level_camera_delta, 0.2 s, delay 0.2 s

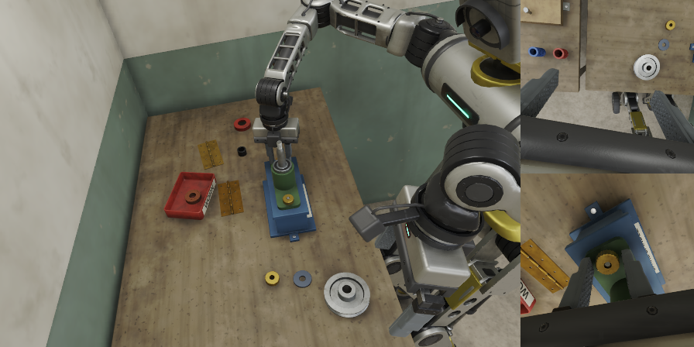R -49 753 784, 0 100 -4, 98 -1 -17, 35. L 102 481 258, -28 96 1, 5 0 100, 110. Base. Camera 1648, -10 71 70, 99 14 0

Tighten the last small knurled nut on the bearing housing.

R500503500499397503500 L500500500 B500500500
